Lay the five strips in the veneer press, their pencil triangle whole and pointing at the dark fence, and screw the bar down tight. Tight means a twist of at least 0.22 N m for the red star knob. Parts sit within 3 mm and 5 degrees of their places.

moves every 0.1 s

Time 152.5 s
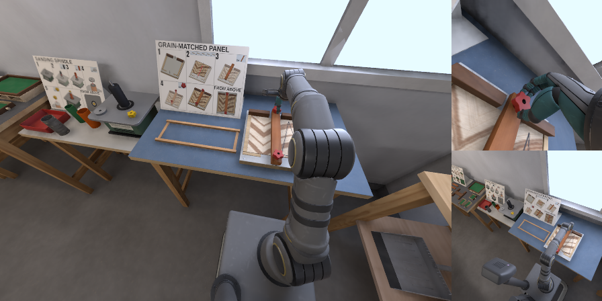C553 R560610393500600500541501591027t505519604i522557605m505559605e541555291

R500498500500524499500
hold
hold
hold
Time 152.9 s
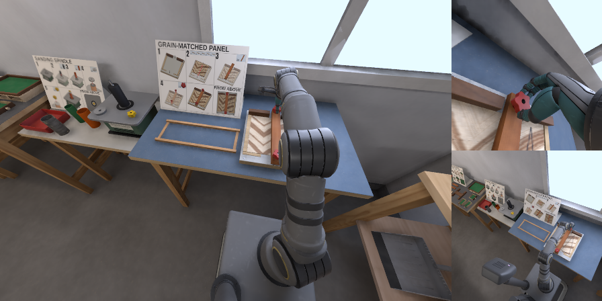C553 R560610393500600500553500585027t505519604i522558605m505559605e537556292

Ri495484495m499486495
R499499501500506500500
R498499501500521500500
R498499501500533500500
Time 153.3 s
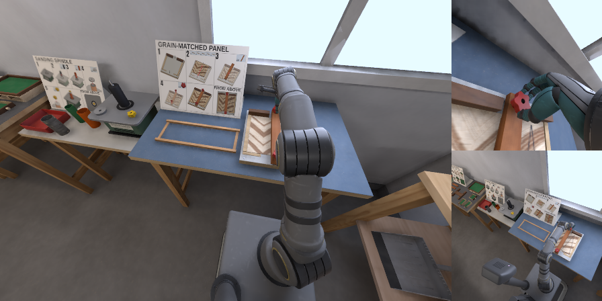C553 R561610393500600500562500578025t506519604i521558605m504555604e536557293

R498499501500530500500t521529489i495482494m501489496
Rt520528490i497484495m501494498
R494499503500508500500t520527490
Rt520526491i498486495
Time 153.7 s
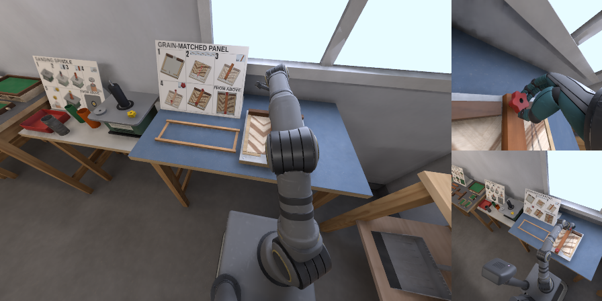C553 R561610393501600500577500564023t504520603i519558605m505554604e532560296

Rt520525491
Rt518524493i498487496m500495498
Rt510511498i499494498m500497499
Rt501500500i500500501m500499500
Rt501499500i500501500m500501500
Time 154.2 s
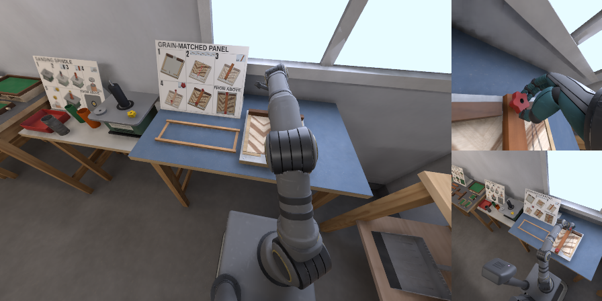C553 R560610393501600500577499563024t502520603i519559605m505555604e531560296

Rt502498500i500501500m500501500
Rt503498500i500502499m500501499
Rt504497501i500503500m500502500
R498500501t508491501i500509500m500509500
